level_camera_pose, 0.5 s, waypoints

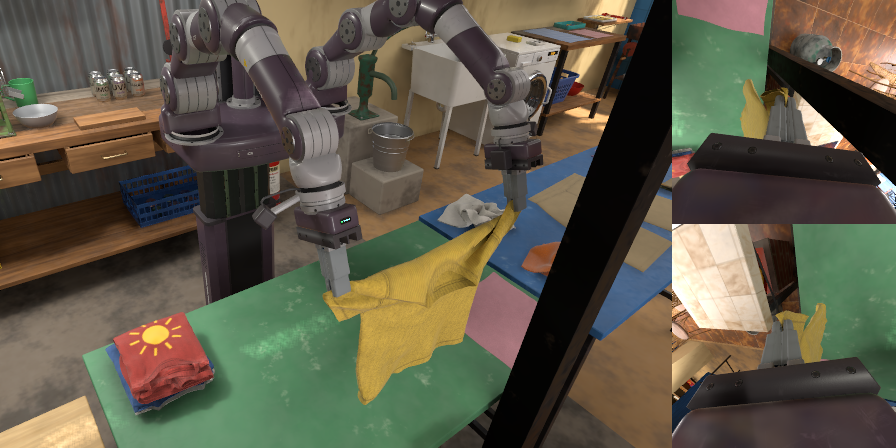R 31 464 547, 23 93 -29, -56 37 74, 3. L 381 458 808, 23 92 -30, 55 -38 -74, 3. Base. Camera 1709, 3 55 84, 100 -6 0
R508616387523593471444537574003 L595615452523592470555462426003 B500500500

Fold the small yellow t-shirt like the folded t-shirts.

R508628387523593470444537574000 L595626452523592469555462426000
